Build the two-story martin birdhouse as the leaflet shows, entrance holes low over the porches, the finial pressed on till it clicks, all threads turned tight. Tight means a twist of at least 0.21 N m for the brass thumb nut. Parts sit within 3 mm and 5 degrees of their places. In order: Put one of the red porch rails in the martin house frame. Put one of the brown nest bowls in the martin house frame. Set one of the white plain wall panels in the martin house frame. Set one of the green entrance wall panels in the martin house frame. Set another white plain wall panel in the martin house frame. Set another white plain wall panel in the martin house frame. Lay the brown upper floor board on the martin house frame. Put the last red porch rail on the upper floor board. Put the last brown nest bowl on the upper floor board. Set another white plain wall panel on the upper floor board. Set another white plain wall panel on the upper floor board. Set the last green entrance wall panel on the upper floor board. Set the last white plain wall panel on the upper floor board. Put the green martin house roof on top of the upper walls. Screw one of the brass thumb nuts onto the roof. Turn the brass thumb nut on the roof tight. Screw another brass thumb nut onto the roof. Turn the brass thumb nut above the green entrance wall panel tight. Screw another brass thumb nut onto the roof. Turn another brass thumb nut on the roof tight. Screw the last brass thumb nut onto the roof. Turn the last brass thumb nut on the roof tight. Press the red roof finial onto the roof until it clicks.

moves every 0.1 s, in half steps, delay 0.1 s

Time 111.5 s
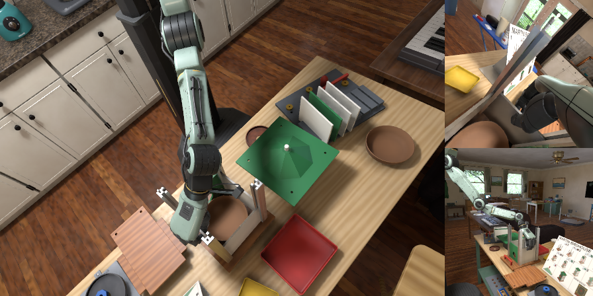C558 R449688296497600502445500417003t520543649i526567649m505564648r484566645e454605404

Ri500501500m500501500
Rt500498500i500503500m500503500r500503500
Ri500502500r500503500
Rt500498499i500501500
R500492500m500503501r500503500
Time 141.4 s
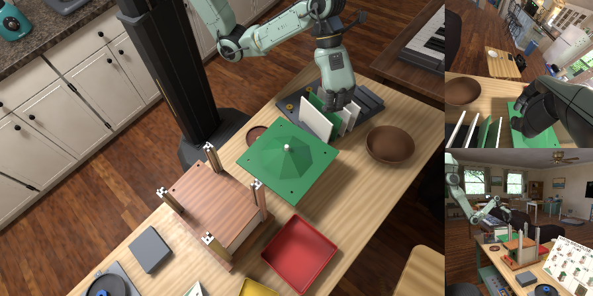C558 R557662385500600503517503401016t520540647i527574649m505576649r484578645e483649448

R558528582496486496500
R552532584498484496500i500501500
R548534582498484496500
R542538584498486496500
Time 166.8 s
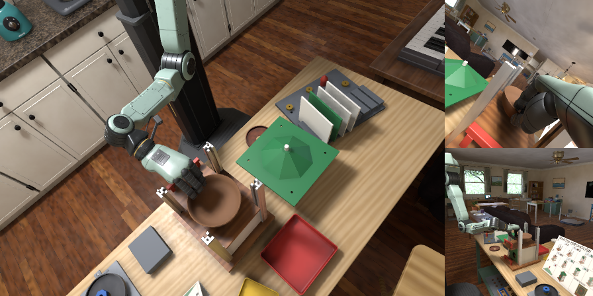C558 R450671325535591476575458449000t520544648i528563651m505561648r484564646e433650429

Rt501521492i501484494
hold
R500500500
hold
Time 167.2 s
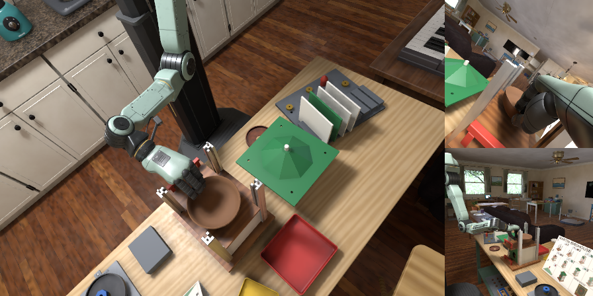C558 R450671325535591476575458449000t519544648i527563651m505561648r484563645e433650429

Re500492502
R500500500e502484502
Re502478504
Re502476504
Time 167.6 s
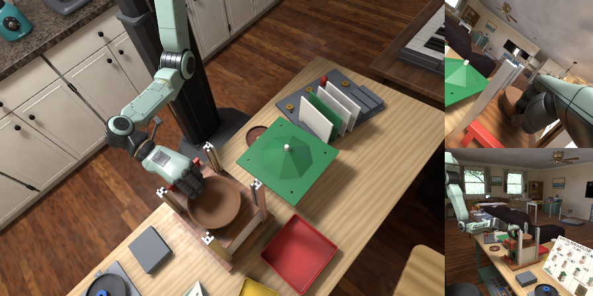C558 R450671325535591476575458449000t519544648i527563651m505561648r484563645e433647430

Re502472506
Re502468506
Re502464506
Re502462504
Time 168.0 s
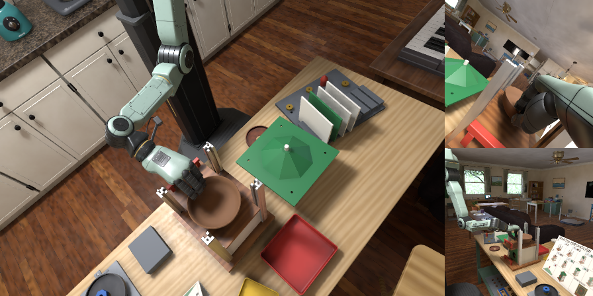C558 R450671325535591476575458449000t519544648i527563651m505561648r484563645e433640431

Re502460504
Re502460502
Rt502521492i499483492m501497498r500497499e500460502
Re500460500
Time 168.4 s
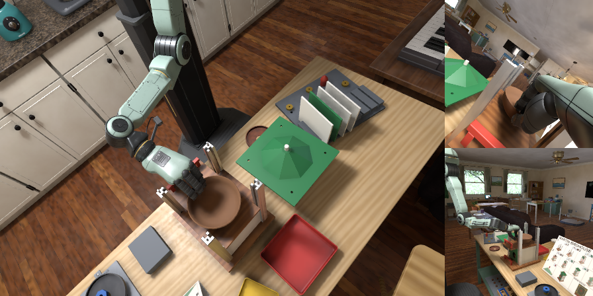C558 R450671325535591476575458449000t519544648i527563651m505561648r484563645e434631431

Re500460500
Re500462498
Re500466498
Re500472498
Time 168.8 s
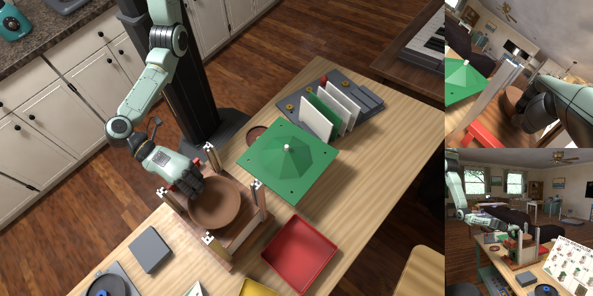C558 R450671325535591476575458449000t519544648i525563650m506561647r484563646e433623430

Re500478498
hold
R500496500i501484494r501496498e500490500
hold
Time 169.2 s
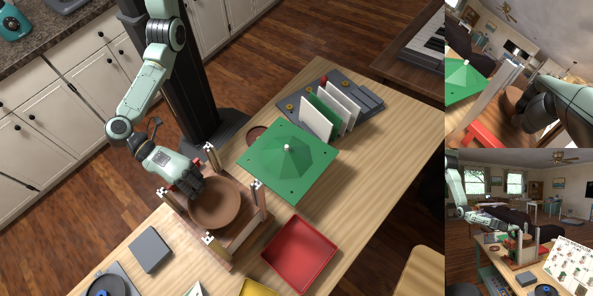C558 R450671325535591476575458449000t519544648i526563650m506561647r484563646e433619430

hold
R500500502i498482493
hold
hold
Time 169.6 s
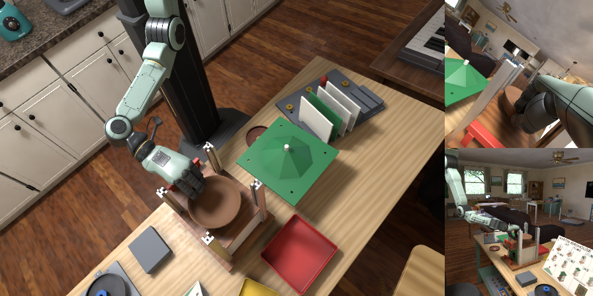C558 R450671325535591476575458449000t520544648i528563651m506561647r484563646e433619430

R500498502500500502500
Ri501484493r500497499
R500498502498498500500
hold
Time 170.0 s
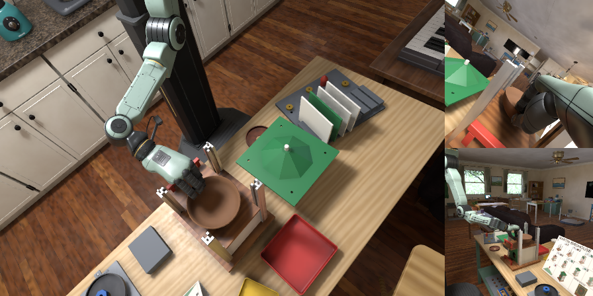C558 R450671326534591476576459449000t520544648i526563651m506561647r484563646e433619430

R500498500500500500500
hold
hold
R500504502
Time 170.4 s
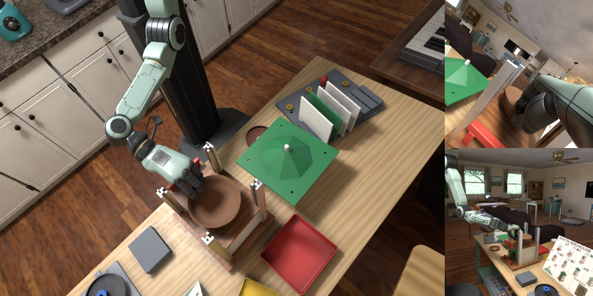C558 R450671326534591476576459449000t520544648i527563651m506561647r484564646e433619430

R502508502498498498500
R502512500498498496500
R500516500498498496500
R500516500
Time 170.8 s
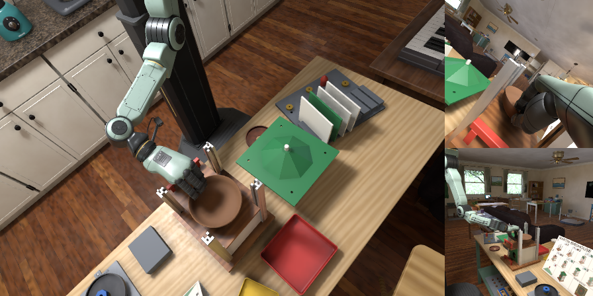C558 R451673326535590476576457451000t520544648i527563651m506561647r484564646e433619430

R500512500
hold
hold
hold
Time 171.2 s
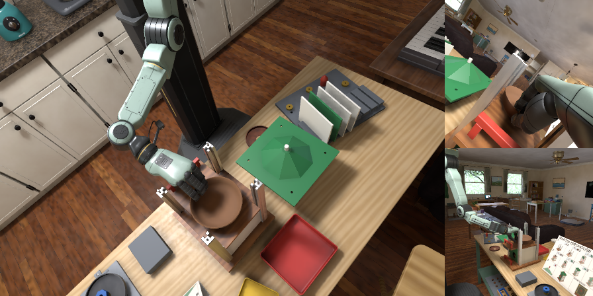C558 R451675326536590476576456451000t520544648i527563651m506561647r484564646e433619429

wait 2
R500500500t501511497i499491497m500499500r500498499
Rt500499500i500499500m500499500r500499500
Ri500501500m500501500r500501500
hold
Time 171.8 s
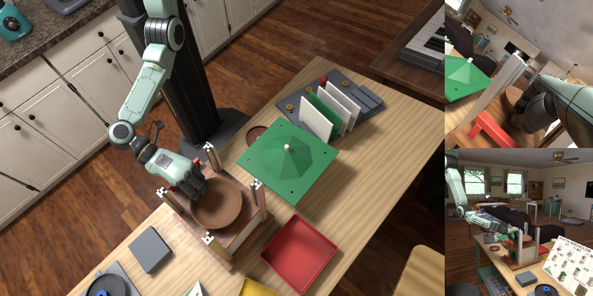C558 R451675326536590475576456451001t520543649i527564651m506561648r484564646e433619429

Rt500500499i500501500m500502500r500502500
Rt500499500m500502500r500502500
Rt500495500i500505499m500505500r500505500
Rt499491500i500515500m500510501r500510499
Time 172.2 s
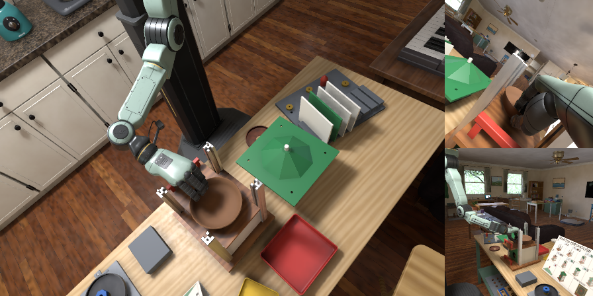C558 R451675326536590475576456451005t520541648i527566651m506564648r484567646e433619429

Ri500511499m499511502r500510500
Rt500497500r500507500
Rt500501500i500500499m499504501
Ri500499500
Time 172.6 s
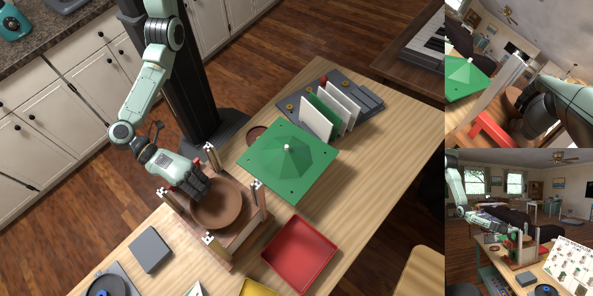C558 R451675326536590475576456451022t519535648i527577650m505575650r484577646e433619429

Rm500501500
Rm500501500
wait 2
R498488502t500502500i500496500m500497500r500496500
R496474504t500504500m500496500
R494460504
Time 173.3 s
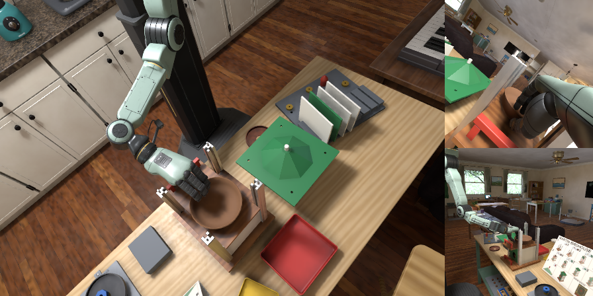C558 R450673326536590475576456451017t519537648i527573650m505574650r484574646e433619430

R494448506t500501500i500498499m501500500
R504448504500498502500t501507498i500495498m500498499
R522452499500492502500t500501500i501500500m500499500
R552448494500486502500t500505499i500498500m500498500
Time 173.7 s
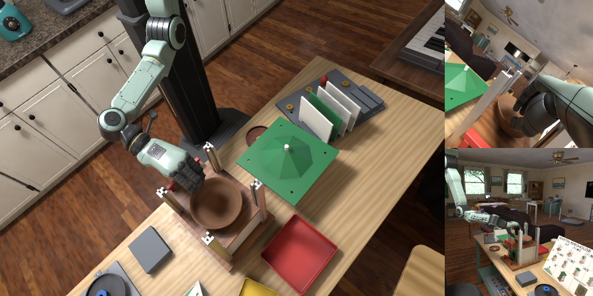C558 R451662327535590476577457453009t520542647i527569649m505572649r484573646e434619431

R578442495498482504500t501511497i500494498m500497499
R598440502498480506500t500498501i500502500m500501500
R609442511498478508500i500504501
R613450525498476508500
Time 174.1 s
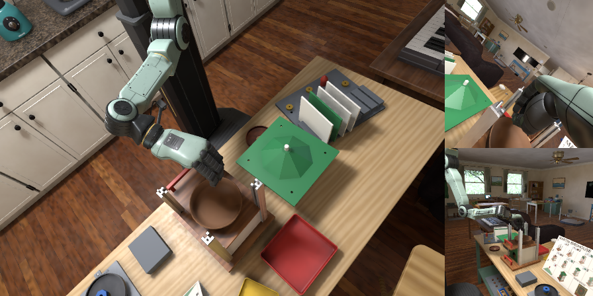C558 R472649327534592480586461466009t520543648i527570649m505571649r484573646e439619428

R616462537500476506500
R616478547502474506500
R616492551502474508500
R615506555504476508500
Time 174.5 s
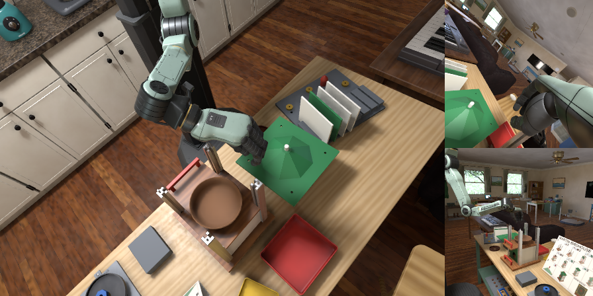C558 R497643337531594487593468483013t520540649i527572650m505572649r484573646e447619428

R613518559504476508500
R609528563504476508500
R605532565506476510500
R601536568506476510500
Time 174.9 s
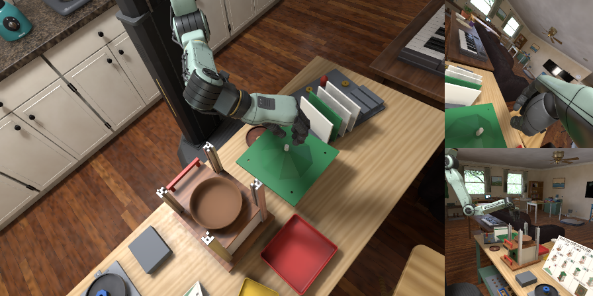C558 R521649351524597496597476499013t520540649i527572650m505572649r484573646e456619430

R599540570504476510500
R595544574504476510500
R592544578504476510500
R588546582502476510500
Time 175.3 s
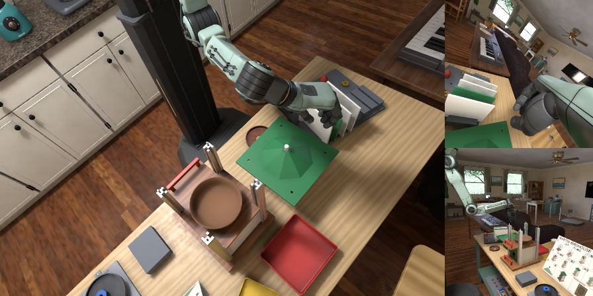C558 R539657366517599502598483514013t520540649i527572650m505572649r484573646e462619431

R584546586502476510500
R578548589502476510500
R574548593502478508500
R566550595500478508500
